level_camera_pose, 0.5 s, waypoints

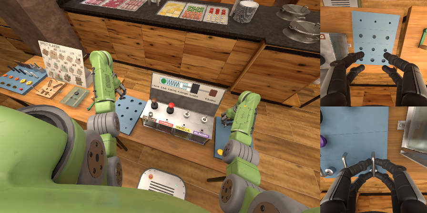R 448 750 364, 0 100 0, -95 0 31, 3, tips 18 -10 146, 18 9 146, -18 9 146, -18 -10 146. L -269 602 481, 0 100 0, -95 0 32, 44, tips 18 30 146, 18 -30 147, -18 -30 147, -18 30 147. Base. Camera 832, 0 84 55, 100 0 0
R612687341500600500405500531003t500500500i500500500m500500500r500500500 L433650370500600500405500532044t500500500i500500500m500500500r500500500 B500500500

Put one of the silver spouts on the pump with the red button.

R601645340500600500405500531000t500515493i500477488m500478488r500523488
